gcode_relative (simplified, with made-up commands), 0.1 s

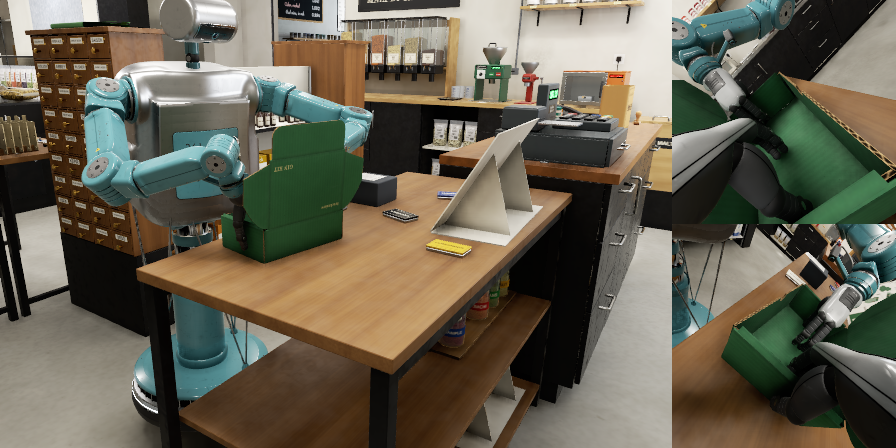R 540 -109 29, 2 -18 -98, -9 98 -18, 10, tips 15 37 123, 21 62 124, 4 63 123. L 509 52 16, 0 -1 -100, -18 98 -1, 70, tips 16 -2 124, 21 -87 125, 4 -87 124. Base. Camera 1520 -668 425, -73 61 -30, 64 77 0

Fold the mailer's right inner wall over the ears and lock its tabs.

T1 G91 G1 X-0.4 Y0.2 Z0.0 A-3.0 B-0.2 C0.0 S0.0
T2 G91 G1 X0.0 Y0.0 Z0.0 A0.0 B0.0 C0.0 S66.1
